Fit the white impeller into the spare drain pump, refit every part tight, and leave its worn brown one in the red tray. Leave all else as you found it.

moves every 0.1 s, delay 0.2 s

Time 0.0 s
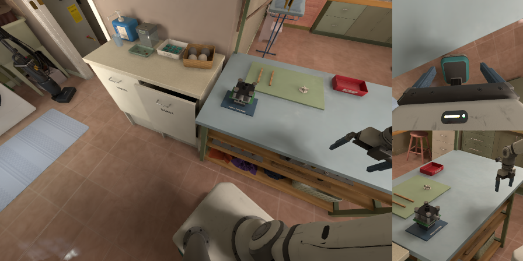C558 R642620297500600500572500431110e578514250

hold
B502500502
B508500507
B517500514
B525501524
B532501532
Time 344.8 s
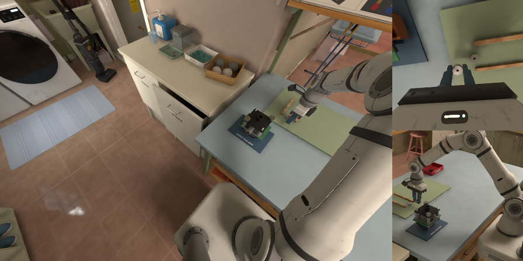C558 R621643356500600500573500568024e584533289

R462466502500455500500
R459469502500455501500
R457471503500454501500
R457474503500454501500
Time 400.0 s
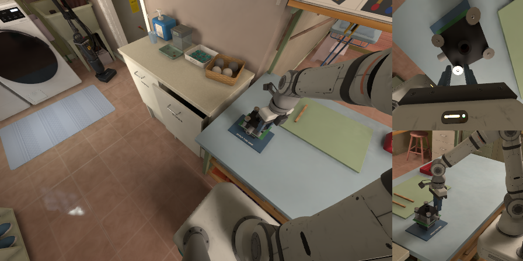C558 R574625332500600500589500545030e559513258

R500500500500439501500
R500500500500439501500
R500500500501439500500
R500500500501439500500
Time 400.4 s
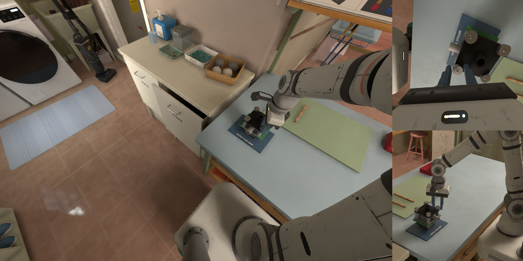C558 R574625332500600499521501598030e559513258

R500499500500439500500
R500499500500439500500
R500500500500443500490
R500500500500463500500
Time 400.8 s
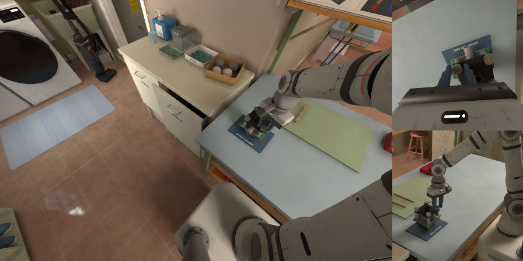C558 R574625332500600500438500578030e558513258

R500500500500485500500
hold
hold
R499500500500500500500
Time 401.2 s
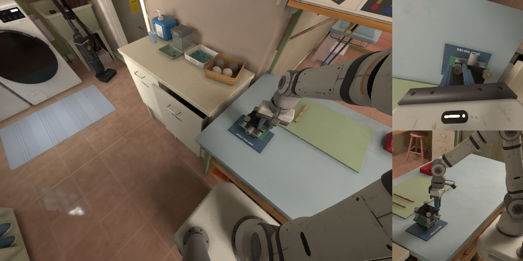C558 R574625332501600500410501544023e558513258

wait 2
R499500500500525500500
R499500500500549500500
R499500500500561500500
R499500500500562500500
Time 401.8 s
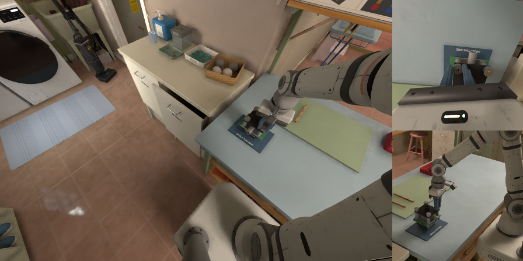C558 R574625332501600500416501554023e558513258

R499500500500562500500
R499500500500562500500
R499500500500562500500
R499500500500562500500
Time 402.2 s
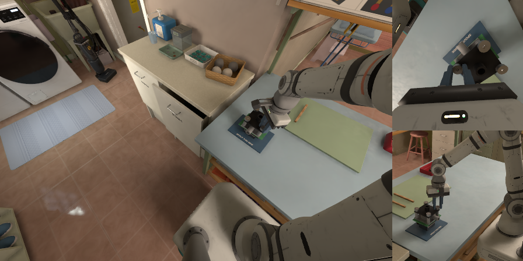C558 R574625332500600500499500600023e558513258

R499500500500562500500
R499500500499562500500
R499500500499562500500
R499500500500562500500
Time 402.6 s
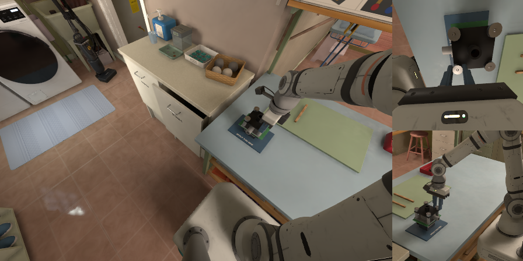C558 R574625332500600500577500564023e558513258

R499500500500563500500
R499500500500563500500
R499500500500562500500
R499500500500562500500
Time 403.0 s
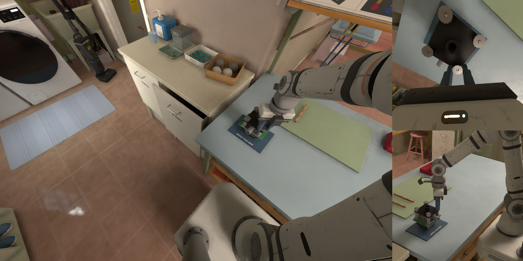C558 R574625332500600500600500492023e558513258

R499500500500562500500
R499500500500562500500
R499500500499562500500
R499500500499562500500
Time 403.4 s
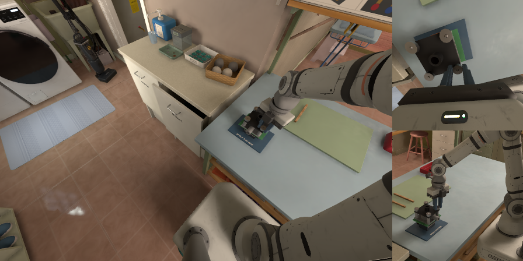C558 R574625332500600500547501412023e558513257

R500500500500562500500
R500500500500562499500
R500500500500562500500
R500500500500561500500
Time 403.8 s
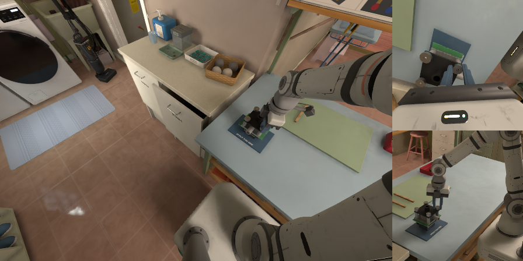C558 R574625332500600500472500404023e558513258

R500500500500561500500
R500500500500557500508
R499500500500538500500
R499500500500511500500
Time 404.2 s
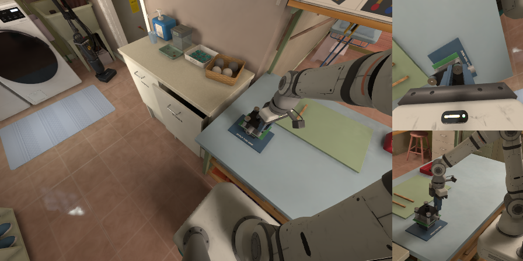C558 R574625332500600500404500472023e559513258

R500500500500478500500
R500500500500453500500
R500500500500442500500
R500500500500439500500
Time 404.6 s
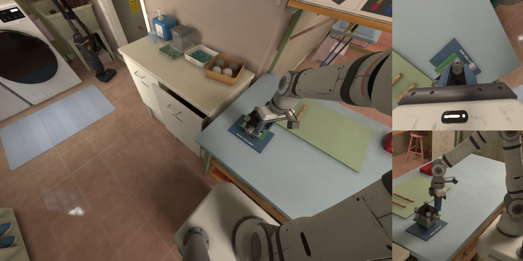C558 R574625332500600500402500481031e559513258

R500500500500439500500
R500500500500439500500
R500499500500439500500
R500499500500439501500
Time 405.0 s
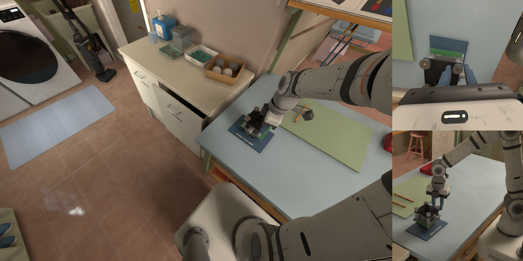C558 R574625332500600500461500408031e558513258

R500500500500439501500
R500500500500439500500
R500500500500439500500
R500500500500439500500
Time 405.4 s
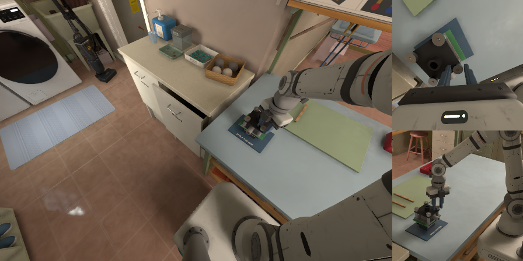C558 R574625332499600500537500407031e559513258

R500500500500439500500
R500500500500439500500
R500500499500439500500
R500500500500439500500
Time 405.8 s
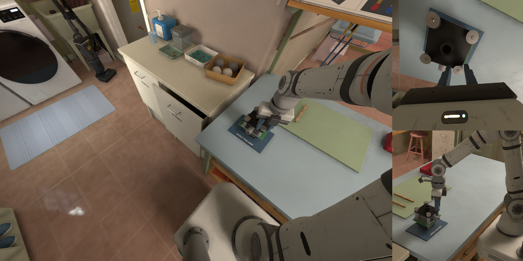C558 R574625332500600500598500480031e559513258

R500500500500439500500
R500499500500439501500
R500500500500439501500
R500500500500439500500
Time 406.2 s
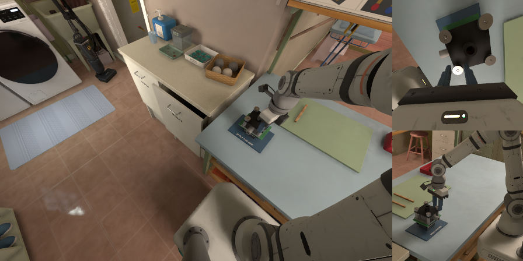C558 R574625332500600500577500564031e559513258

R500500500500439500500
R500499500500439500500
R500500500501439500500
R500500499501439500500
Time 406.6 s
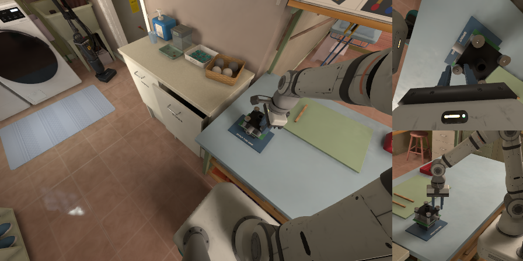C558 R574625332500600499499501600031e559513258

R500500499500439500500
R500499500500443500489
R500500501500463501500
R500500500500485500500
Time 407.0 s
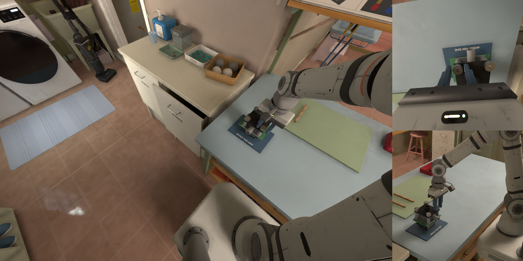C558 R574625332500600500430500571031e558513258

R500500500500497500500
hold
R499500500500500500500
hold
